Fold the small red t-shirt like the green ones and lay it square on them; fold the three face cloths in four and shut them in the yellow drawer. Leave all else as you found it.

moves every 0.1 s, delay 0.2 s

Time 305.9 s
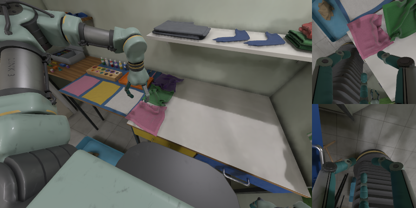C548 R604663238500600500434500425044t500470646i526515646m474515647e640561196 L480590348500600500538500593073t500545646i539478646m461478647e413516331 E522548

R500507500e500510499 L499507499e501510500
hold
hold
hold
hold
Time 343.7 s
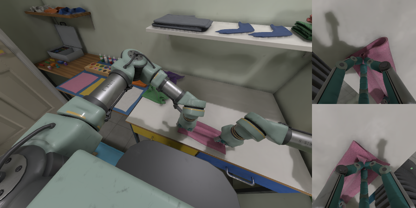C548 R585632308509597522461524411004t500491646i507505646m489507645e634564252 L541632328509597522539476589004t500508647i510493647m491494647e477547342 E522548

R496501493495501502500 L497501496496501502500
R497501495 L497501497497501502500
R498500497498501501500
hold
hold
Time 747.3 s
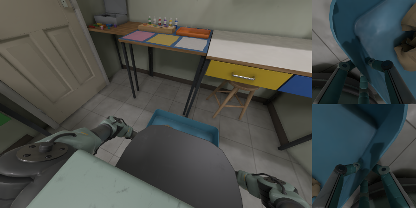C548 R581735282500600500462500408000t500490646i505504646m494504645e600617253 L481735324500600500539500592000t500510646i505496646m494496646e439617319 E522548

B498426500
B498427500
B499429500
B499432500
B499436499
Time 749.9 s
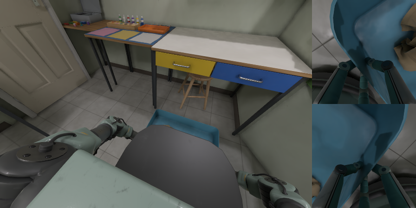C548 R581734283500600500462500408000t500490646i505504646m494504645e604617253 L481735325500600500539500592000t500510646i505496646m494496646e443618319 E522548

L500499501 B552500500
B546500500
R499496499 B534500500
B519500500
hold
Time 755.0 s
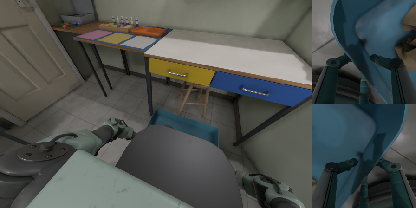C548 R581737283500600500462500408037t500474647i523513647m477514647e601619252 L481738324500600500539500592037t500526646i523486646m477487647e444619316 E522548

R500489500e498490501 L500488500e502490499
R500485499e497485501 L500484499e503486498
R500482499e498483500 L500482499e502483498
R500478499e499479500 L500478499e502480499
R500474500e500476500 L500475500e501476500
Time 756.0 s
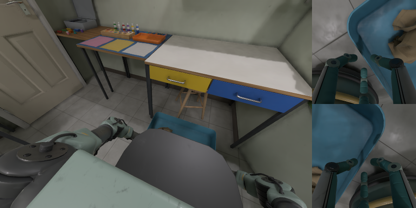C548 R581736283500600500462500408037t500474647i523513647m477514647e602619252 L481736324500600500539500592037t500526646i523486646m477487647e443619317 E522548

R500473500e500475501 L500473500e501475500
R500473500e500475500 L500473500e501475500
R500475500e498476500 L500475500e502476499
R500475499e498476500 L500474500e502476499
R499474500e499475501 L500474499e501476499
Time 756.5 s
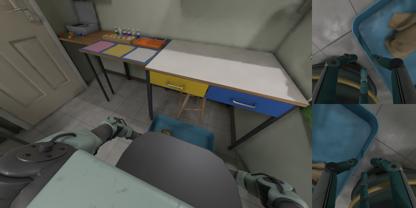C548 R581736283500600500462500408037t500474647i523513647m477514647e603619252 L481736324500600500539500592037t500526646i523486646m477487647e443619317 E522548

R500474500e499475501 L500474499e501476500
R500474500e499476501 L500475499e501477499
R500475499e498477500 L500475500e502477499
R499474499e499476500 L500474499e501476500
R500474499e499476501 L500474499e501475500
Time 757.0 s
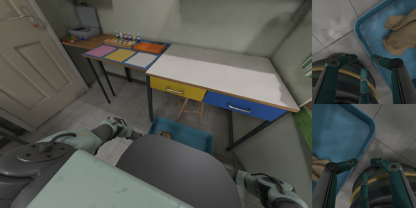C548 R581736283500600500462500408037t500474647i523513647m477514647e603619252 L481736324500600500539500592037t500526646i523486646m477487647e443619317 E522548

R500474500e499476501 L500474499e501476500
R500475500e499476501 L499475500e502476499
R499475500e498477501 L499475500e502477499
R499474499e499476501 L500474500e501476500
R500474499e500476500 L500474499e501476500
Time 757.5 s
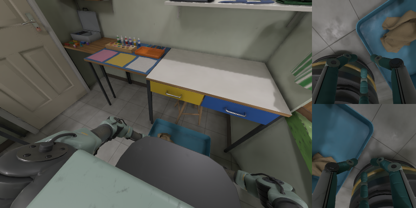C548 R581736283500600500462500408037t500474647i523513647m477514647e603619252 L481736324500600500539500592037t500526646i523486646m477487647e443619317 E522548

R500475499e499476501 L500475499e501476500
R500476500e498477501 L500476499e502477499
R499474500e499476501 L500474500e501476500
R500474500e499476500 L500474499e501476499
R500474499e499476500 L500474500e501476500
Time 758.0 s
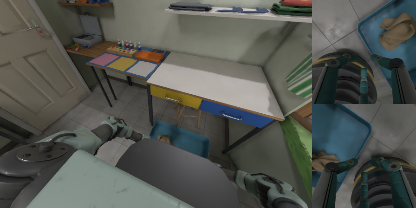C548 R581736283500600500462500408037t500474647i523513647m477514647e602619252 L481736324500600500539500592037t500526646i523486646m477487647e443619317 E522548

R500476499e498477501 L500476499e502477499
R499475499e499477501 L500475499e502477500
R499475499e499476501 L499475499e501476500
R500474499e499476501 L499474500e501476500
R500474499e499476501 L499474500e501476500
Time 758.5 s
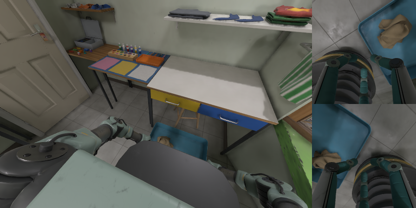C548 R581736283500600500462500408037t500474647i523513647m477514647e602619252 L481736324500600500539500592037t500526646i523486646m477487647e443619317 E522548

R500475500e498476501 L500475499e502476499
R500474500e499476501 L500474499e501476500
R499474500e499476501 L500474499e501476500
R499474499e500476501 L500474499e501476500
R500475499e499477501 L500475499e502477499
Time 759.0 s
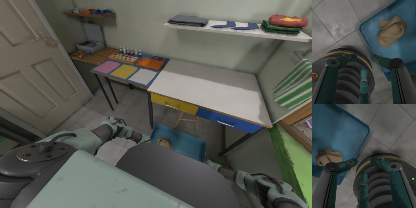C548 R581736283500600500462500408037t500474647i523513647m477514647e602619252 L481736324500600500539500592037t500526646i523486646m477487647e443619317 E522548

R500475499e499476501 L500475499e502477499
R500476499e498477501 L500475499e502477499
R499478499e496478501 L500478500e504478498
R500481499e493481501 L500481500e506481495
R500485499e494485501 L499486499e505485496
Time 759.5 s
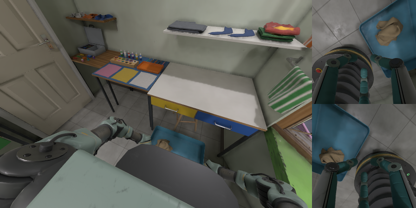C548 R581736283500600500462500408037t500474647i523513647m477514647e602619252 L481736324500600500539500592037t500526646i523486646m477487647e443619317 E522548

R500489499e496490501 L499489499e503490498
hold
hold
hold
B500499501
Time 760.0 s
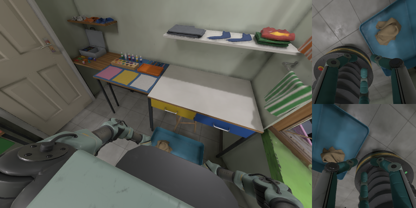C548 R581738282500600500462500408037t500474647i523513647m477514647e601619252 L481738324500600500539500592037t500526646i523486646m477487647e444619315 E522548

R500497500 B499496508
L500497499 B499491521
B499485535
B499478548
B499473559
B499469568
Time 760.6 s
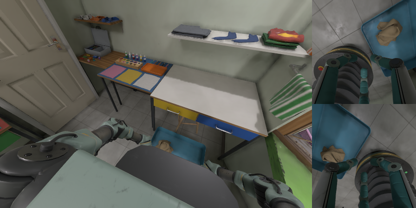C548 R581737282500600500462500408037t500474647i523513647m477514647e602619251 L481738324500600500539500592037t500526646i523486646m477487647e445619315 E522548

B499467573
B499465577
B499465577
B499467575
B499469570
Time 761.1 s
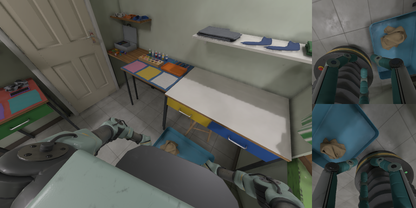C548 R581738283500600500462500408037t500474647i523513647m477514647e601619252 L481738324500600500539500592037t500526646i523486646m477487647e444619316 E522548

B499472562
B499477551
B499483539
B499489526
B499495512
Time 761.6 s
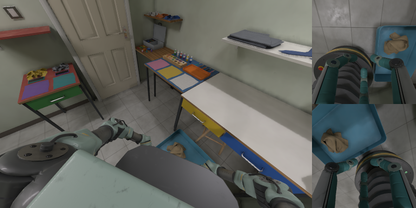C548 R580738283500600500462500408037t500474647i523513647m477514647e600619252 L480738324500600500539500592037t500526646i523486646m477487647e443619316 E522548

hold
hold
hold
hold
hold
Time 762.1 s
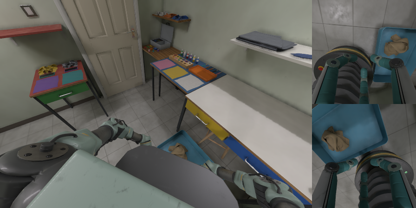C548 R581738283500600500462500408037t500474647i523513647m477514647e601619252 L481738324500600500539500592037t500526646i523486646m477487647e444619316 E522548

E495498
E476492
E447483
E413472
E383462
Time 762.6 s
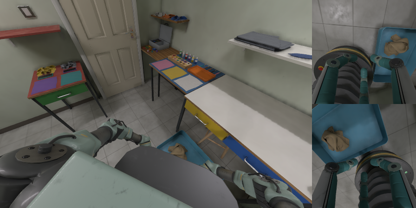C548 R579738284500600500464500407037t500474647i523513647m477514647e600619254 L478738323500600500536500593037t500526646i523486646m477487647e442619314 E521547

E360454
E346450
E344450
E354453
E374459
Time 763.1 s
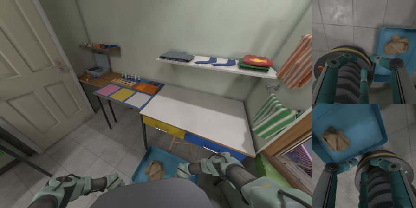C537 R536742317500600500522500402037t500474647i523513647m477514647e571623304 L431742294500600500478500598037t500526646i523486646m477487647e405623265 E487536

E403468
E439480
hold
hold
hold
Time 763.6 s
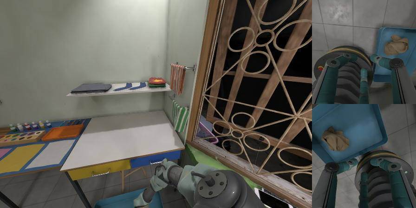C525 R477746320500600500575500434037t500474647i523513647m477514647e513627330 L406746239500600500425500566037t500526646i523486646m477487647e402628201 E450525

hold
hold
hold
R500488503t500503500i498499500m502498500
R499475507501500501500t500505500i496497500m504497500
R498460513502500501500t500505500
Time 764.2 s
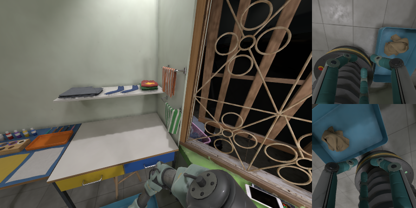C524 R473746319500600500578500437037t500474647i523513647m477514647e509627330 L405746235500600500422500563037t500526646i523486646m477487647e403628197 E448524

R497451515502500502500t500505500i496497500m505497500
R497445517502500502500t500505500i495498500m505497500
R497443517502499502500t500505500i495498500m505497500e510461533
R497443518502499501500t500505500i495498500m505497500e509460530
R497443518502500501500t500505500i495497500m505497500e509460526
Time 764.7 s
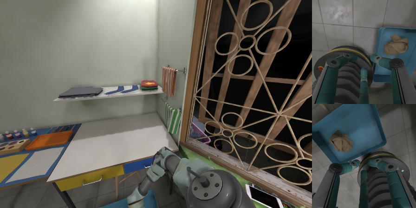C524 R472727326497600503578504437022t500482647i517510647m483510647e513616342 L405746235500600500422500563037t500526646i523486646m477487647e403628197 E448524

R497443518502500501500t500505500i495497500m505497500e510461523
R497444517502500502500t500505500i495497500m505497500e511461521
R497444517502499502500t500505500i495497500m505497500
R497444517502499502500t500505500i495497500m505497500
R496443517502499501500t500505500i495497500m505497500
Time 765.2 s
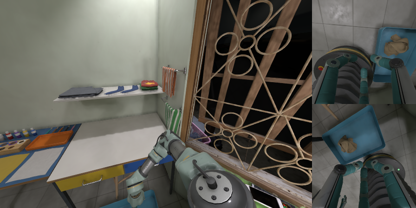C524 R470701334495600506578508438007t500489647i510506647m490506647e519598355 L406746235500600500422500563037t500526646i523486646m477487647e403628197 E448524

R497444517502500501500t500502500i498499499m502499499
R496444517503500501500t500504498i494496497m506496497
R497444517503500502500t500505497i494496496m507496496e513462509
R496443517i494496497
R497444517502500501500t500505498
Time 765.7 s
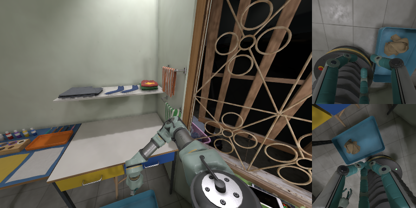C524 R468676342492599510578513439000t500493647i507504647m493504647e526581361 L405746235500600500422500563037t500526646i523486646m477487647e403628197 E448524

R497450515502499501500
R498457512502499501500
R498467509
R498476506501500501500
R499487503
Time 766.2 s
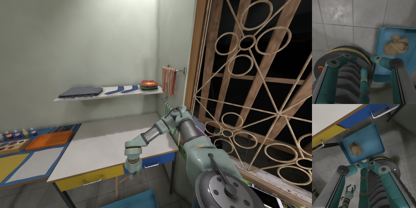C524 R467653350489599513579516440000t500493647i507504647m494504647e532566363 L405746235500600500422500563037t500526646i523486646m477487647e403628197 E448524

R500494501
Rt500504498m506497497
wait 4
R500499498
hold
hold
R500498498
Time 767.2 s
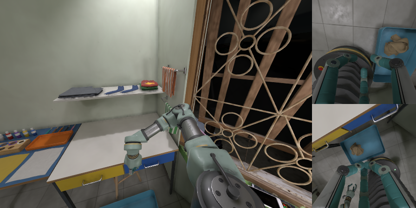C524 R466649351489598514578517440000t500493647i507504647m494504647e534563363 L405746235500600500422500563037t500526646i523486646m477487647e403628197 E448524

R500499497499499500500
R500499495498497500500
R499500492497495501500
R499501489495492502500
R498501485494490503500t500503498
R497501482492487504500i495497497
R496500479491485506500e506500500
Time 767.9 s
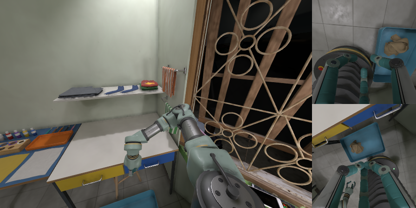C524 R466649349488599510581516443000t500493647i507504647m494504647e535564363 L405746235500600500422500563037t500526646i523486646m477487647e403628197 E448524

R495500477490484508500
R494497475489483510500
R492495473489482512500m505498497
R490492472489481515500
R488489473490481518500e511505498
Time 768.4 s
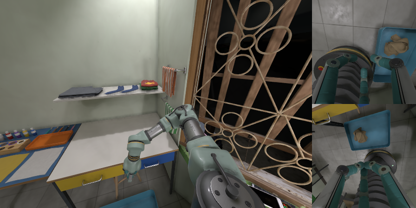C524 R463650339478597491591518462000t500493647i507504647m494504647e538564363 L405746235500600500422500563037t500526646i523486646m477487647e403628197 E448524

R485485474491482521500e511504498
R483481478493483524500e513503498
R482477482495485527500e515505497
R481473488497488530500e516506496
R480469495500491532500e517504496
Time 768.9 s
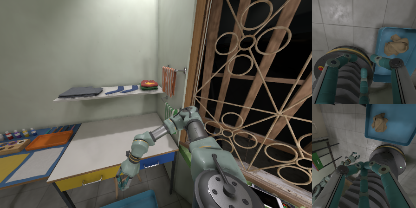C524 R456645327457584468590540485000t500493647i507504647m493504647e544567362 L405746235500600500422500563037t500526646i523486646m477487647e403628197 E448524

R480467503504495533500e518503496
R481466513509500534500e519504495
R483466522513504533500e519506494
R485465532517509531500
R487464541520514528500e516502495
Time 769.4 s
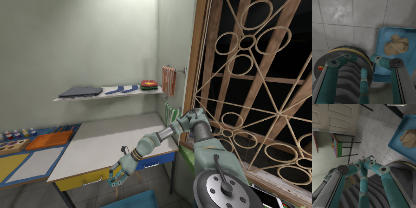C524 R447631326427556462562579498000t500493647i507504647m493504647e553568360 L405746235500600500422500563037t500526646i523486646m477487647e403628197 E448524

R486461548519519525500e511504496
R485458554517523523500e504505498
R487458558515527520500e500507499
R494459562515529517500e498505500
R502463564515531513500e499505500
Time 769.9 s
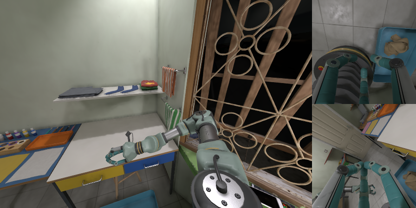C524 R439614347404526493525596514000t500493647i507504647m493504647e560570358 L405746235500600500422500563037t500526646i523486646m477487647e403628197 E448524

R511468564515532509500e497506500
R519474562514533504500e498505500
R526480560514533500500e498505500
R532484556513534496500e499506500
R537488551512533493500
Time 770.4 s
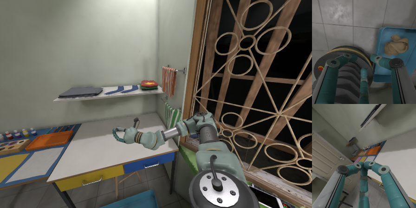C524 R441597378410503543516595527000t500493647i507504647m493504647e560572358 L405746235500600500422500563037t500526646i523486646m477487647e403628197 E448524

R541493545510532490500
R544496540508531487500
R545498534507530485500e498506500
R545499527505528482500e497506500
R544501521504525481500e498508499
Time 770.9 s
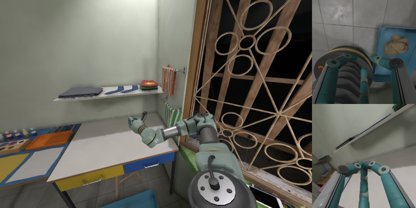C524 R459593403442501581542586529000t500493647i507504647m493504647e560573357 L405746235500600500422500563037t500526646i523486646m477487647e403628197 E448524

R542501517502523480500
R540501513501521480500
R537500509500519480500
R534500505499517481500t500504498m506497497
R531499503499515482500e497506500
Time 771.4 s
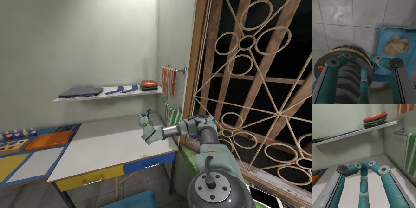C524 R478595413475507597571569513000t500493647i507504647m493504647e561575357 L405746235500600500422500563037t500526646i523486646m477487647e403628197 E448524

R527499502498514484500e497507500
R524499500498512485500e497507500
R520497499498510486500e498505500
R517498498498508488500
R514498498498506490500
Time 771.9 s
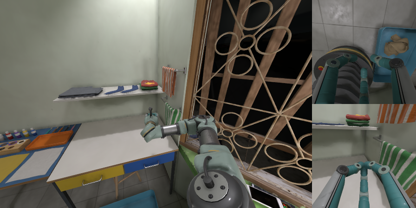C524 R494595416505512599590543490000t500493647i507504647m494504647e561576357 L405746235500600500422500563037t500526646i523486646m477487647e403628197 E448524

R511498498498505492500
R508497498499504493500
R505497498499503495500
R503498498
hold
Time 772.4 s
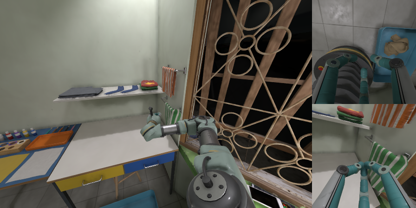C524 R501595416516514598594528480000t500493647i507504647m494504647e561577357 L405746235500600500422500563037t500526646i523486646m477487647e403628197 E448524

hold
hold
R503498506500502500500
R507498513500504499500
R511498523500506498500
R515499529499508497500
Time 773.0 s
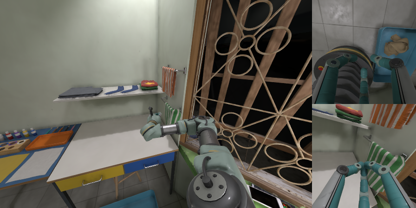C524 R502595417519514597594525478000t500493647i507504647m494504647e560577357 L405746235500600500422500563037t500526646i523486646m477487647e403628197 E448524

R517499533499509497500m506498497
R517499533499509497500
R516498533499509498500
R516498533499509498500
R515498530500508498500
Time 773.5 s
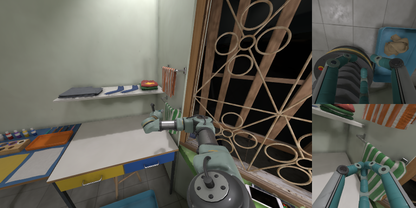C524 R508595430531514594592521466000t500493647i507504647m494504647e558577358 L405746235500600500422500563037t500526646i523486646m477487647e403628197 E448524

R513498525500506498500
R509498518500504498500
R507498512500503499500
R504498505500502499500
hold
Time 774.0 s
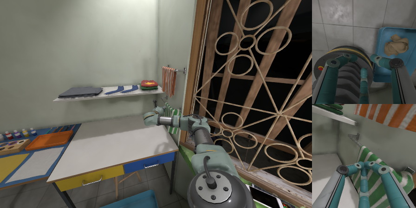C524 R515595444542514589588518456000t500493647i507504647m494504647e552577359 L405746234500600500422500563037t500526646i523486646m477487647e403628197 E448524

hold
R500498498m505497497
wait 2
R502498499m505498497
R503497500
R505496501
R505495501
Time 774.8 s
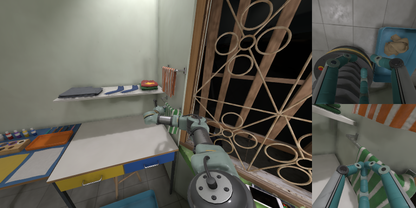C524 R516595446544514589587517454000t500493647i507504647m494504647e551577359 L405746234500600500422500563037t500526646i523486646m477487647e403628197 E448524

R506495501
R506495502
R507495502
R507495502
R507495501
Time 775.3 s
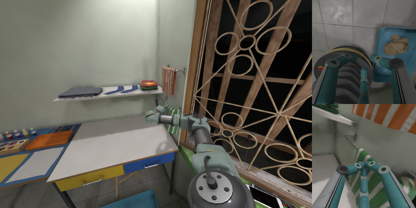C524 R518594447544514589587517454000t500493647i506504647m493504647e553576359 L405746234500600500422500563037t500526646i523486646m477487647e403628197 E448524

R506496501
R506497501
R507497501t500503498
R507498500
R506498500t500504498m506497497
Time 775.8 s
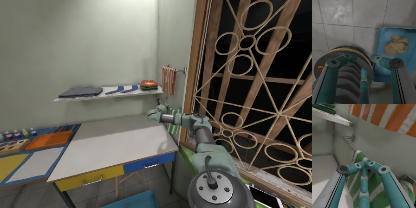C524 R521593448544514589587517454000t500493647i506504647m493504647e554575359 L405746234500600500422500563037t500526646i523486646m477487647e403628197 E448524

R505498500t500511494i486492491m515492491
R505498500t500519489i477488483m523487483
Rt500522486i474486479m527485478
Rt500523486i474486479
Rm526486479
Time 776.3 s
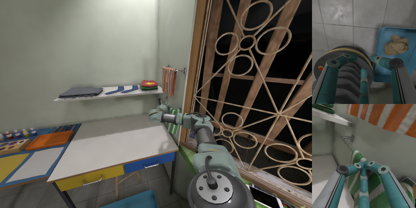C524 R523593449544514589587517454000t500493646i506502646m495502646e556575359 L405746235500600500422500563037t500526646i523486646m477487647e403628197 E448524

hold
Rt500522486
hold
hold
hold
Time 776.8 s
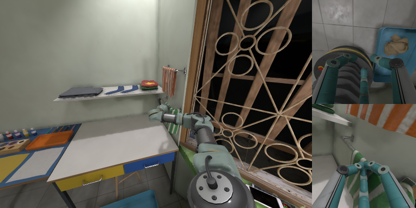C524 R523593449544514589587517454000t500493646i505502646m495502646e556575359 L406746235500600500422500563037t500526646i523486646m477487647e403628197 E448524

hold
hold
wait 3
R503498501
R502498503
R500498506
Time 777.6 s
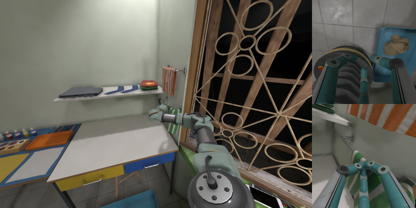C524 R523593449544514589587517455000t500493646i505502646m495502646e557575359 L406746235500600500422500563037t500526646i523486646m477487647e403628197 E448524

R499498508
R499498509
R499498509
R499498509
R499498509
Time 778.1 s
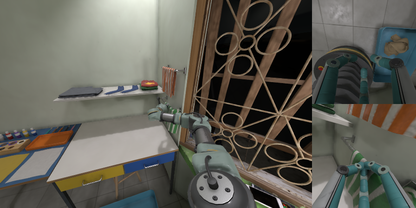C524 R522593452544514589587517454000t500493646i505502646m495502646e554575359 L405746235500600500422500563037t500526646i523486646m477487647e403628197 E448524

R499498510
R498498510
R498498509
R499498509
R499498508
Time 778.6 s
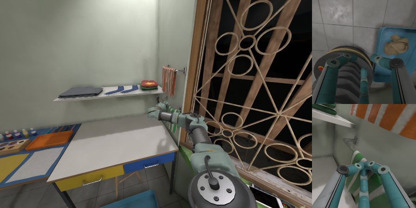C524 R520593457544514589587517454000t500493646i505502646m495503646e549576360 L405746235500600500422500563037t500526646i523486646m477487647e403628197 E448524

R499498507
R500498505
R500498503
hold
Rm526485479
